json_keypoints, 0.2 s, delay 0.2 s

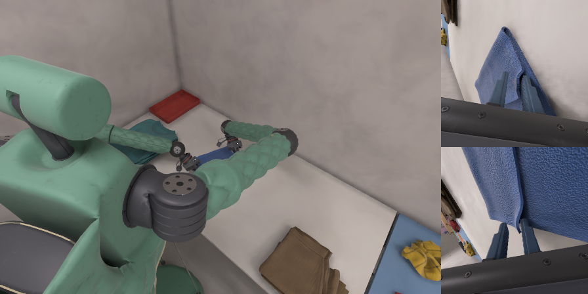R 738 -263 33, -53 -48 -70, 51 47 -72, 22. L 573 -96 32, -19 -75 -63, 18 60 -78, 22. Base. Camera -163 -420 1124, 65 20 -73, 29 -96 0
{"right": {"points": [801.0, -204.9, 116.3, 727.0, -272.9, 47.5, 748.4, -253.3, 17.7]}, "left": {"points": [596.4, -5.4, 108.1, 577.3, -82.8, 16.0, 569.6, -108.5, 48.9]}, "base": [0.0, 0.0, 0.000]}

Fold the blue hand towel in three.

{"right": {"points": [807.2, -199.0, 120.2, 733.2, -267.0, 51.5, 754.6, -247.5, 21.7]}, "left": {"points": [603.0, 1.1, 113.1, 583.9, -76.4, 21.0, 576.2, -102.0, 53.9]}}
